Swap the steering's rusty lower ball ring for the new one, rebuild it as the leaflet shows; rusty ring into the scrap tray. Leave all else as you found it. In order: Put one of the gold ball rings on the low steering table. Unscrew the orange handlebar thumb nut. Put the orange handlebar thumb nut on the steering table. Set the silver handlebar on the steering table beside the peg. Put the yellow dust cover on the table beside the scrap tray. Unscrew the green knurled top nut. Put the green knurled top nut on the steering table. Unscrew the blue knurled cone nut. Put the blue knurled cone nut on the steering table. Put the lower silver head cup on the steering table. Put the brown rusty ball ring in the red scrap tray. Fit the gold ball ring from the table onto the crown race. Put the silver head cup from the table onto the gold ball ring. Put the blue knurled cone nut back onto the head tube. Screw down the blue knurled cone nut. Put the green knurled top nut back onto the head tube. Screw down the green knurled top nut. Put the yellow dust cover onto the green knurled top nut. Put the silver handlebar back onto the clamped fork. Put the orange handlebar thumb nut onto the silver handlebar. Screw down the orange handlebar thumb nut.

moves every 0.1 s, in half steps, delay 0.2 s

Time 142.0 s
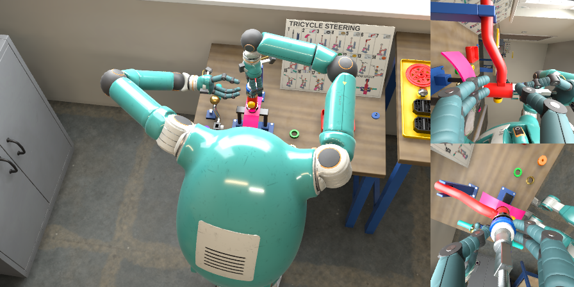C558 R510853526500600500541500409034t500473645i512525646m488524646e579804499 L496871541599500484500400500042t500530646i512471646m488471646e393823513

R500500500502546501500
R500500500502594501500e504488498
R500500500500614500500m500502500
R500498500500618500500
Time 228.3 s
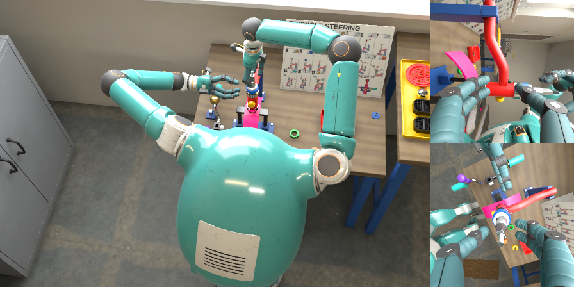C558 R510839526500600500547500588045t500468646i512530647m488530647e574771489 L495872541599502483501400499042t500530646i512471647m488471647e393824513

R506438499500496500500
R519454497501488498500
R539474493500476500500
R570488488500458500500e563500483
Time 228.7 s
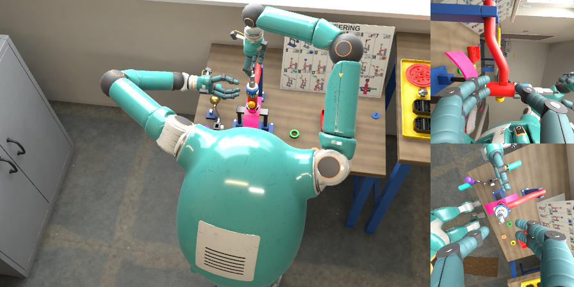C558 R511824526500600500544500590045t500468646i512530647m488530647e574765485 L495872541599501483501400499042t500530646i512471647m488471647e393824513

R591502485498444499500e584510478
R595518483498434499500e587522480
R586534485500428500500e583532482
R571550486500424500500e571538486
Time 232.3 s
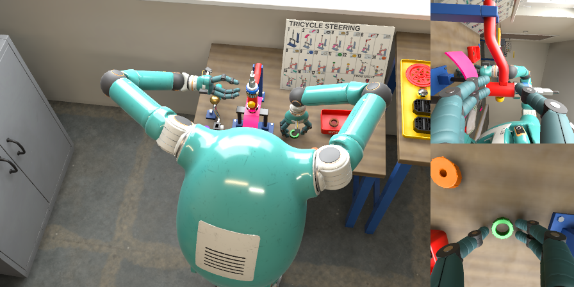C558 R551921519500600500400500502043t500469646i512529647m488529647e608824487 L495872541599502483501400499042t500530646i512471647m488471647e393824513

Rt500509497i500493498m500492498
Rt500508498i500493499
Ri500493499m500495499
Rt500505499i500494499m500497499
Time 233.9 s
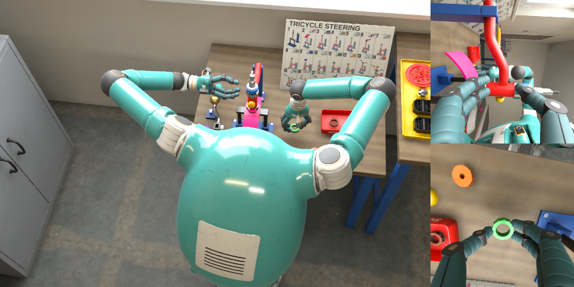C558 R551908519500600500400500492029t500476645i512523647m488522647e609817487 L495872541599501483501400499042t500530646i512471647m488471647e393824513

R490396500500442500500t500507498m500496499
R490396500498440499500m500497499
R492398501498440499500t500506498
R490396500500440500500t500507498i500494498m500496499
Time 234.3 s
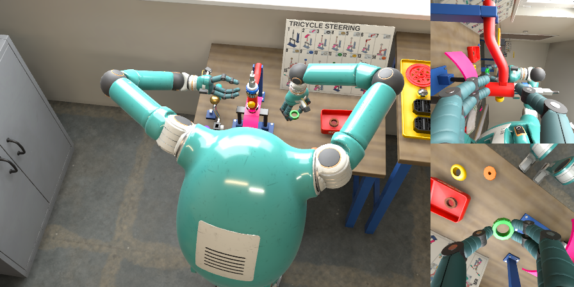C558 R549885519500600501413500451029t500476645i512523647m488522647e611803485 L495872541599501483501400499042t500530646i512471647m488471647e393824513

R490398500500440500500t500508498i500493498m500495499e496452488
R490398500498440499500t500507498m500496499e495448487
R492396501498440499500t500506499i500494499
R487398501500438500500i500495499m500497499
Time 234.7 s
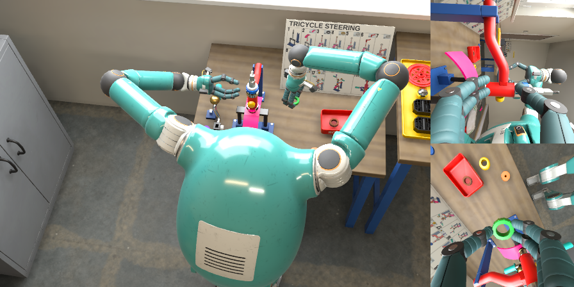C558 R547862519500600501444501417029t500477645i512523647m488522647e611792482 L495872541599501483501400499042t500530646i512471647m488471647e393824513

R478406500500436500500t500506498
R468414500498432499500e471468507
R458428500498428499500e464474514
R448438501500428500500e456482521
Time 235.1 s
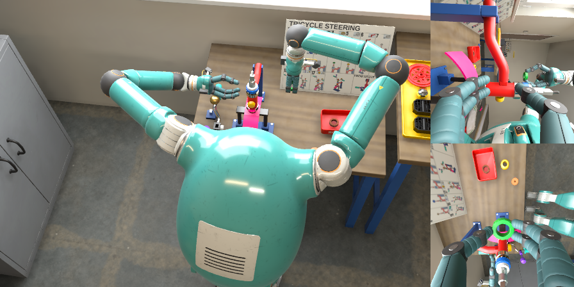C558 R543840519500600500489500401029t500477645i512523647m488522647e609784480 L496872541599502483501400499042t500530646i512471647m488471647e393824513

R437452500500432500500e448486525
R422464499500436500500e435488530
R409482497500448500500e425492533
R403498498500462500500e422496531
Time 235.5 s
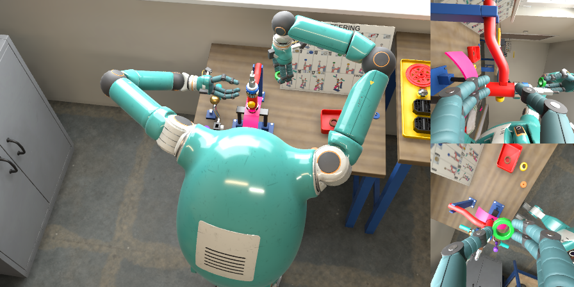C558 R531827519500600500541500409029t500477645i512523647m488522647e599779484 L496872541599502483501400499042t500530646i512471647m488471647e393824513

R420504500500472500500
R440506499500482500500
R468504500502492501500
hold
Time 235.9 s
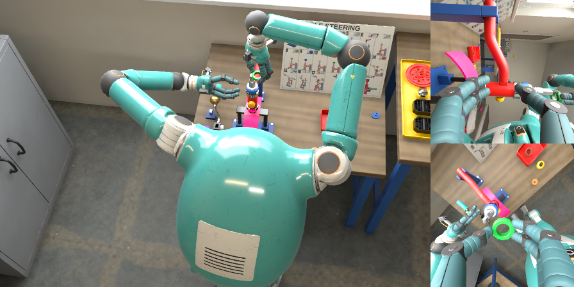C558 R512826518501600499565499424029t500477645i512523647m488522647e582778491 L495872541599501483501400499042t500530646i512471647m488471647e393824513

hold
hold
R500500500
hold
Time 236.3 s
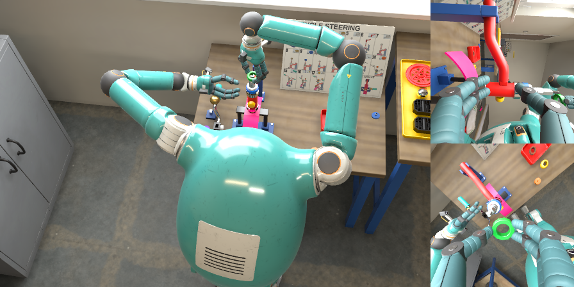C558 R509827518500600500566500425029t500477645i512523647m488522647e579778492 L495872541599502483501400499042t500530646i512471647m488471647e393824513

hold
R501500520
R500502542
R499508540
R501514527
R501526513
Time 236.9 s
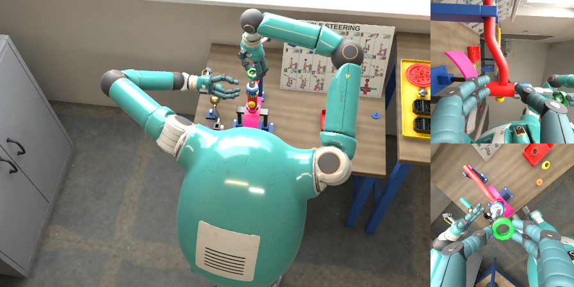C558 R509827522500600500566500425029t500477645i512523647m488522647e578780493 L495872541599502483501400499042t500530646i512471647m488471647e393824513

R499536504e505512503
R500540500
R500540500
R500542500
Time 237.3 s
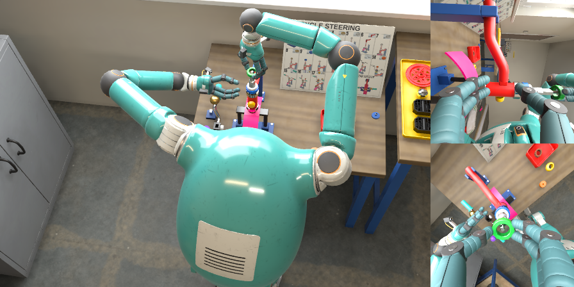C558 R509832526500600500566500425029t500477645i512523647m488522647e577783494 L495872541599502483501400499042t500530646i512471647m488471647e393824513

R500544500
R500542500
R500538500
R500522500
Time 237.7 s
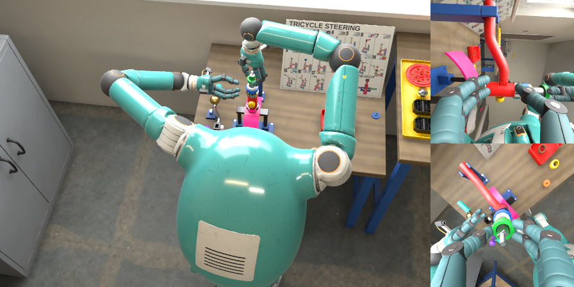C558 R509841526500600500566500425029t500477645i512523647m488522647e578787496 L495872541599502483501400499042t500530646i512471647m488471647e393824513

Re501496498
hold
hold
Ri500493498m500496499
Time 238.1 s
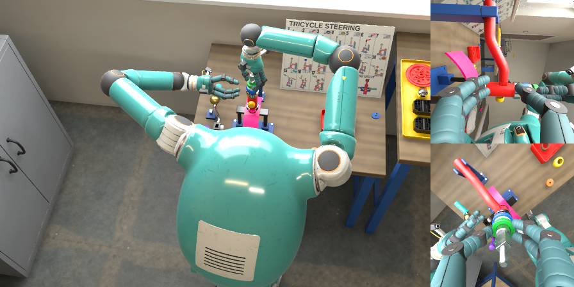C558 R509847526500600500566500425029t500477645i512523647m488522646e578790497 L495872541599502483501400499042t500530646i512471647m488471647e393824513

hold
R500500500500508500500t500507498
R500500500500548500500t500512496i500489497m500492498
R502500501500594500500t500515495i500488496m500490497e498486496
R502500501500614500500i500488496
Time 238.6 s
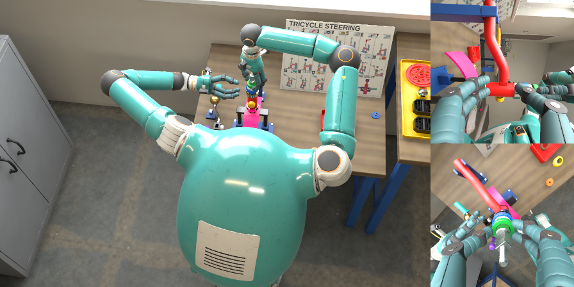C558 R509847526500600500565500424029t500476645i512523647m488522646e578789496 L495872541599502483501400499042t500530646i512471647m488471647e393824513

R502498501500618500500t500515495i500487496m500490497e499476492
R503498500500618500500t500517494i500486496m500489497
R503498500502618501500e497474490
R503498500502618501500t500518493i500485495m500488496
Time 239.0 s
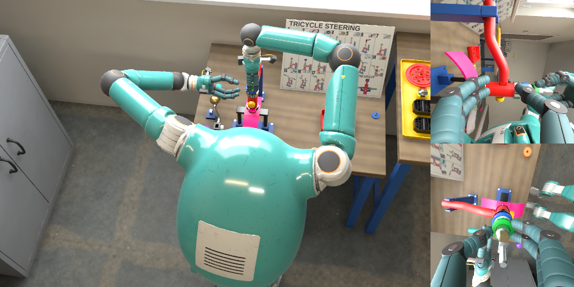C558 R509847527500600500491500400028t500477645i512522646m488521646e578786495 L495872541599501483501400499042t500530646i512471647m488471647e393824513

R501498498499618502500t500520492i500483494m500486495e492472490
R501498498499618502500t500521492i500482494m500485495
R501498498500618500500e491472489
R501498498500618500500
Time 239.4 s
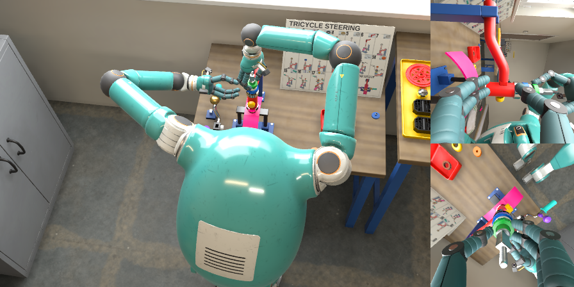C558 R510847527500600500417500445027t500477645i512522646m488521646e577780493 L495872541599502483501400499042t500530646i512471647m488471647e393824513

R500498497500618500500e486470488
R500498497500618500500
R500498497500618500500e484468484
R500498497499618502500
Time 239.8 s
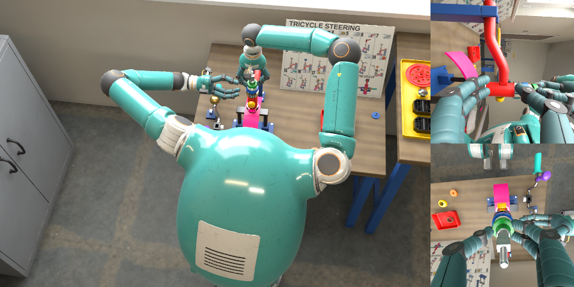C558 R510847526500600500405500531027t500478645i512522646m488521646e575774491 L495872541599502483501400499042t500530646i512471647m488471647e393824513

R498498499500618500500e480468483
R498498499500618500500
R498498499500618500500e475468480
R498498499500618500500
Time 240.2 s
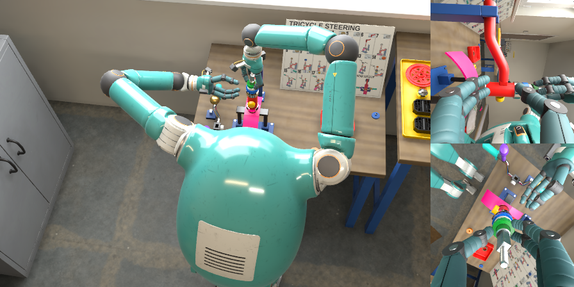C558 R510847526500600500465500594027t500478645i512522646m488521646e571768488 L496872541599502483501400499042t500530646i512471647m488471647e393824513

R498498499500618500500
R497498500500616500500e484484489
R497498500500614500500t500517494i500485495m500488496e493494495
R499498502500612500500t500506498i500494499m500495499e502500501
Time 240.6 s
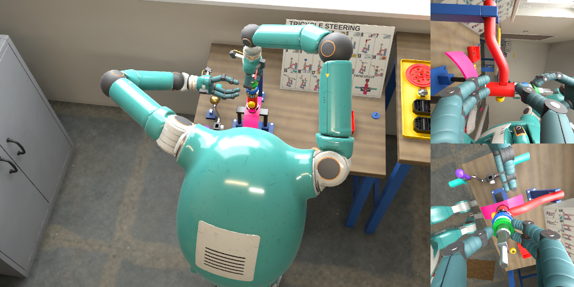C558 R510847526500600500551500586027t500478645i512522646m488521646e566762484 L495872541599502483501400499042t500530646i512471647m488471647e393824513

R499498502500608500500t500499500i500501500m500501500
R500498500500574500500t500498500i500502500m500502500
Rt500498500i500503500m500503500
R500500500500466500500t500498500i500503500m500503500e531532522
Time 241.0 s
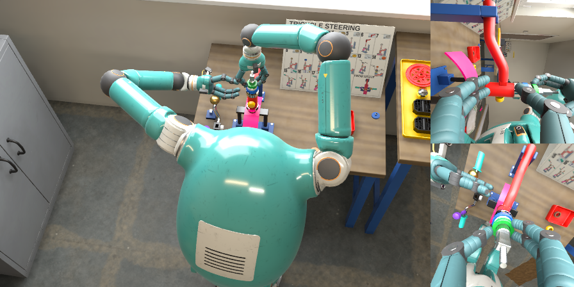C558 R509847526500600500598500518029t500476645i512523647m488522647e564761483 L496872541599502483501400499042t500530646i512471647m488471647e393824513

R500502500500412500500e550556537
R503502502500388500500
R502500501500382500500
R498502499500382500500m500501500e519530515
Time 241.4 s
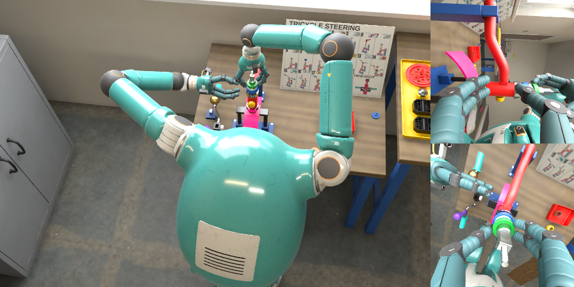C558 R509847526500600500593500537036t500474645i512527647m488525647e569766487 L495872541599502483501400499042t500530646i512471647m488471647e393824513

R500502500500384500500
R500500500500384500500t500499500e514526512
R502500501500382500500
R500500500500382500500
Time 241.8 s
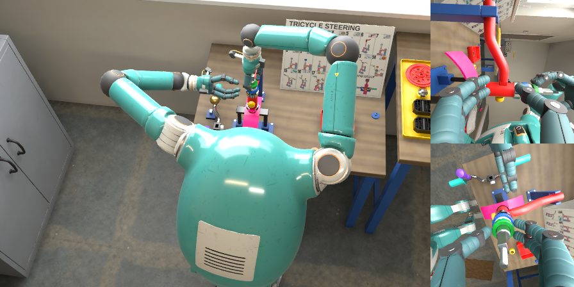C558 R509847526500600500529500596036t500473645i512527647m488526647e574773491 L495872541599502483501400499042t500530646i512471647m488471647e393824513

R500502500500382500500e508524510
R500502500500382500500
R500502500501382498500
R500502500500382500500e504522508
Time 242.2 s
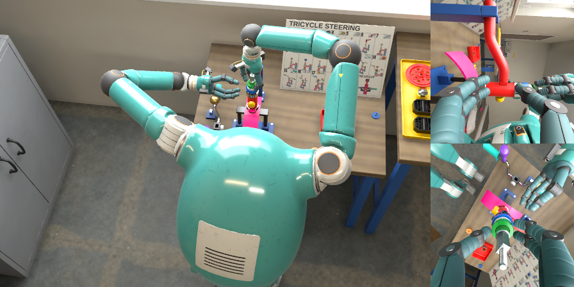C558 R510847526500600500444500583037t500472645i512527647m488526647e577780493 L495872541599502483501400499042t500530646i512471647m488471647e393824513

R500500500500382500500
R500500500500382500500
R500500500500382500500e503520507
R500502500500382500500
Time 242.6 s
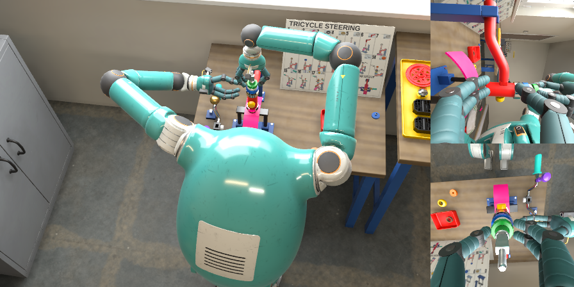C558 R510847526500600500400500507037t500472645i512527647m488526647e578785495 L495872541599502483501400499042t500530646i512471647m488471647e393824513

R500500500501382498500
R501502498501382498500e502514504
R500500500500382500500
R500500500500382500500e500510503
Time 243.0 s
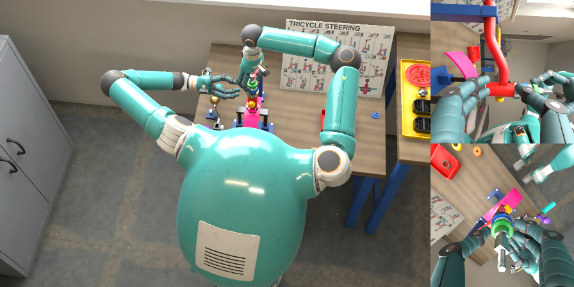C558 R510847526500600500432500426038t500472645i512527647m488526647e579790497 L495872541599502483501400499042t500530646i512471647m488471647e393824513

R500502500500382500500t500502500i500497500m500497500e498508503
R500500500500382500500t500501500i500494500m500495500
R500500500500386500500t500501500m500495500e500510503
R500502500500422500500t500502500i500498500m500499500
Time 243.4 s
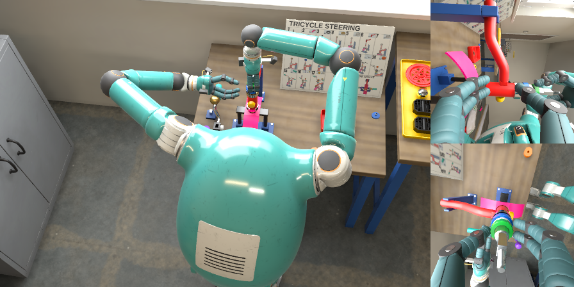C558 R510848526500600500516500401037t500472645i512527647m488526647e579793497 L495872541599502483501400499042t500530646i512471647m488471647e393824513

Rt500510498i500495498m500494498
R500500500500534500500t500518494i500489496m500489496
R501500498500588500500t500520492i500487495m500486495
R500500497500614500500t500521492i500486495m500485495e498482496
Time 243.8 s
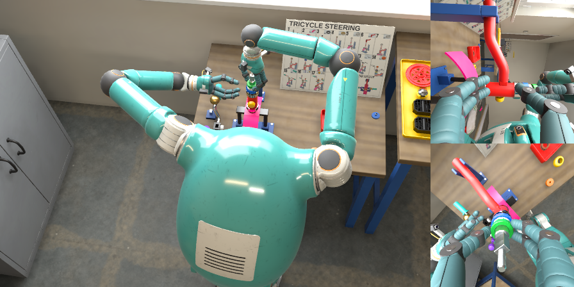C558 R510848526500600500566500425031t500474646i512522647m488522647e579794498 L495872541599501483501400499042t500530646i512471647m488471647e393824513

R500498497500618500500
R500498497500618500500i500487496e497476493
R500498497500618500500
R500498497500618500500
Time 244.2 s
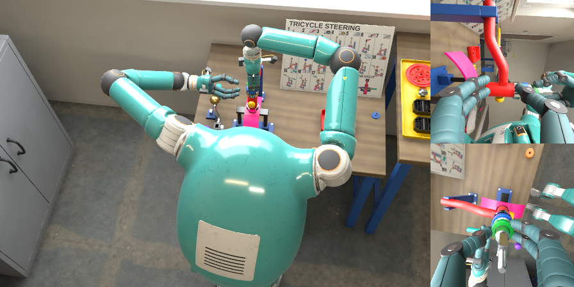C558 R510848526500600500496500400028t500476645i512520646m488521646e579792497 L496872541599501483501400499042t500530646i512471647m488471647e393824513

R498498499499618502500e497478493
R498498499499618502500
R498498499500618500500e496476492
R500498500500618500500
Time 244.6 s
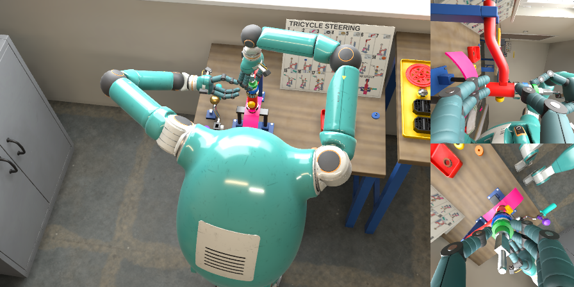C558 R510848526500600500419500441028t500476645i512520646m488521646e579787496 L495872541599502483501400499042t500530646i512471647m488471647e393824513

R500498500500620500500e494474491
R500498500500620500500
R500498500500618500500e492474490
R500498500500618500500
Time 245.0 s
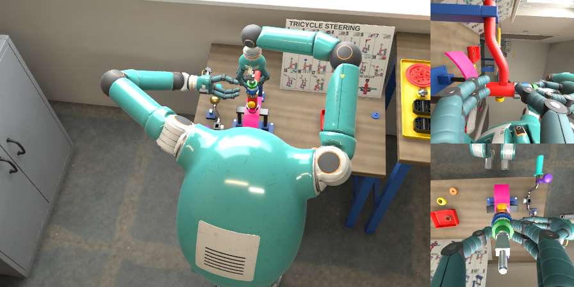C558 R510848526500600500404500526028t500476645i512520646m488521646e577782494 L495872541599502483501400499042t500530646i512471647m488471647e393824513

R500498500500618500500e489470488
R500498500500618500500
R500498500500618500500e486468485
R500498500500618500500
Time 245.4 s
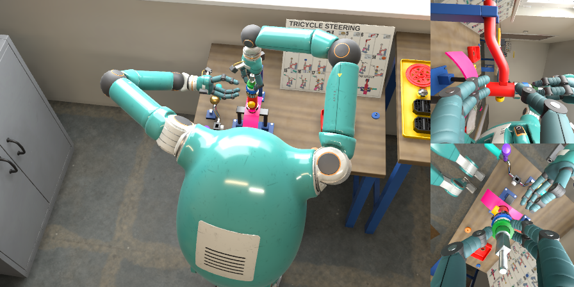C558 R510848526500600500461500592028t500476645i512520646m488521646e575777492 L495872541599502483501400499042t500530646i512471647m488471647e393824513

R500498500500618500500e485468482
R503498500500618500500
R501498498500618500500t500516494i500489496m500487495e481468482
R501498498500618500500t500507498i500495499m500494499
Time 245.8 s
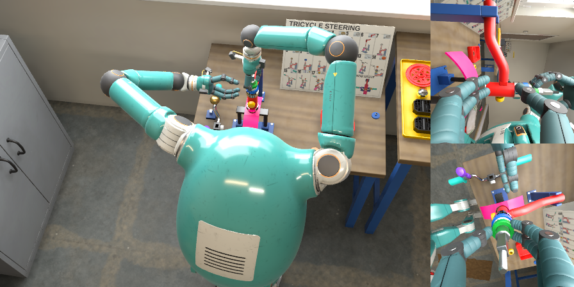C558 R509848526500600500547500588028t500476645i512520646m488521646e572770489 L495872541599501483501400499042t500530646i512471647m488471647e393824513

R501498498500614500500t500499500i500501500m500501500e474470482
R501498498500578500500t500498500i500502500m500502500
Rt500498500i500503500m500503500
R501500498500506500500
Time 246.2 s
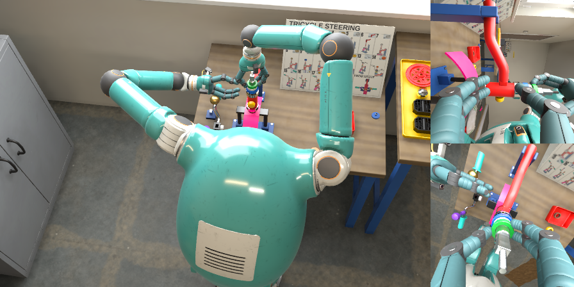C558 R510848526500600500598500519030t500475645i512521646m488522647e567763485 L495872541599501483501400499042t500530646i512471647m488471647e393824513

hold
R500500500
R500500500500496500500
R500500500500458500500e520524517
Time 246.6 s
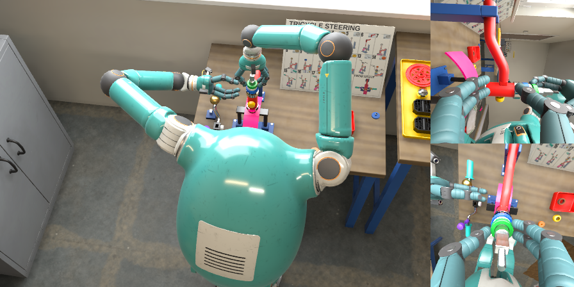C558 R510848526500600500600500505035t500473645i512524646m488525647e566762484 L496872541599502483501400499042t500530646i512471647m488471647e393824513

R500500500500412500500
R502502501500388500500i500501500m500501500
R500502500500384500500i500502500e520532517
R500500500500382500500i500502500m500501500
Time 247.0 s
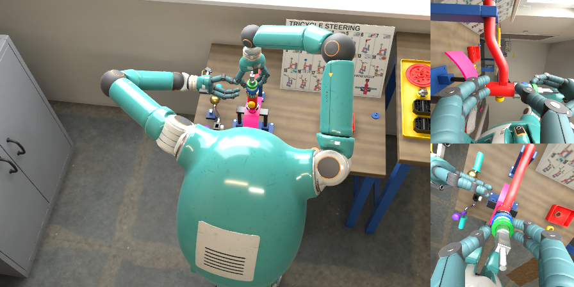C558 R510848526500600500593500537035t500473645i512524646m488525647e570767487 L495872541599502483501400499042t500530646i512471647m488471647e393824513

R500498500500382500500m500501500e514528515
R500500500500382500500t500499500i500501500m500501500
R500502500501382498500
R500502500501382498500e506526512
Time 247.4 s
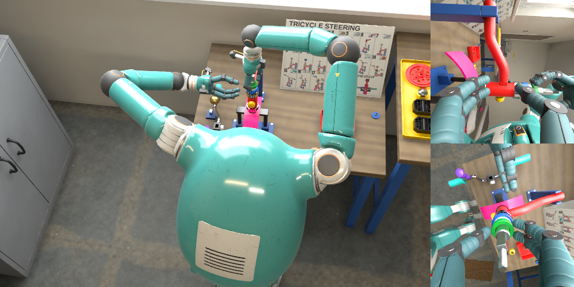C558 R510848526500600500529500596036t500473645i512526646m488526647e574774491 L495872541599502483501400499042t500530646i512471647m488471647e393824513

R500500500500382500500
R500500500500382500500e506522509
R500500500500384500500
R500500500500382500500
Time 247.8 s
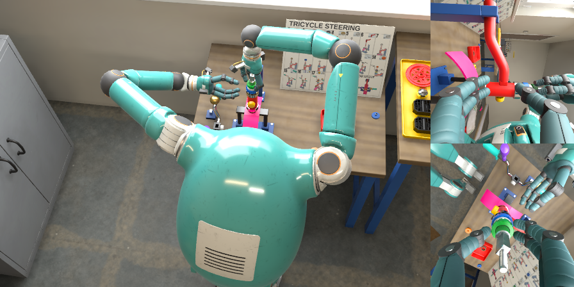C558 R510848526500600500443500582038t500472645i512526646m488527647e577780493 L495872541599502483501400499042t500530646i512471647m488471647e393824513

R500502500500382500500e504522508
R500500500501382498500
R500500500501382498500
R498502499498382499500e500522507
